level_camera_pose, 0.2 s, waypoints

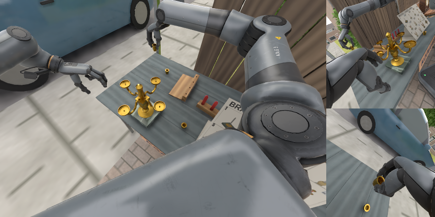R -50 357 644, 0 100 -1, -77 0 64, 20, tips 17 27 123, 25 64 124, 6 62 125, -14 42 56. L -314 385 346, 27 95 -16, -90 20 -38, 67, tips 17 -5 124, 27 -88 125, 6 -88 125, -13 -41 67. Base. Head -23 59. Camera 590, 0 86 51, 100 0 0
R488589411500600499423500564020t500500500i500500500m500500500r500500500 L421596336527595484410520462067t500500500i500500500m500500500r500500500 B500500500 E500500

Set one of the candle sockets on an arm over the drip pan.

R483585403500600498414501551005t501509498i500497499m500494498
